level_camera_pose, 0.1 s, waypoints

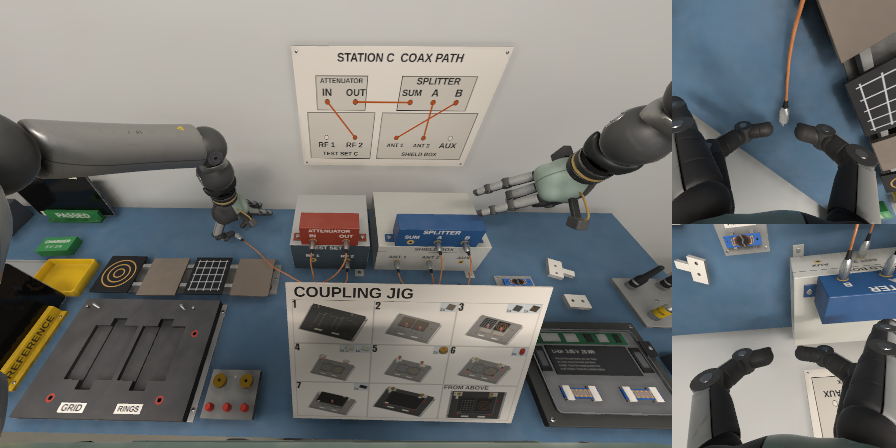R 408 411 414, 0 93 38, -100 0 2, 22, tips 0 -20 129, 23 99 133, 0 19 131, -23 103 129. L -285 603 498, -9 99 11, -64 3 -77, 22, tips 0 20 129, 23 -103 129, 0 -19 130, -23 -102 130. Base. Head 0 49. Camera 648, 0 75 66, 100 0 0
R602603353500593538400500502022t500500500i500500500m500500500r500500500 L429651375491599511436503423022t500500500i500500500m500500500r500500500 B500500500 E500500

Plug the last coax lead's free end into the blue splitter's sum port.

Ri500504497m500501500 L429651375491599511435503424022r500499499 E498500
